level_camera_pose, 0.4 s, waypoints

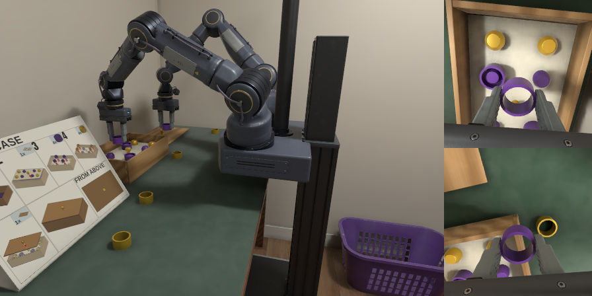R -248 325 1288, 0 100 0, 94 0 -35, 42. L -403 330 1090, 0 100 0, -97 0 23, 43. Base. Camera 464, 1 32 95, 100 -2 0
R438581572500600500594500465042 L399583522500600500403500523043 B500500500

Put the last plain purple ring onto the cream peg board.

R418586551500600500597500476038 L389587525500600500403500523038
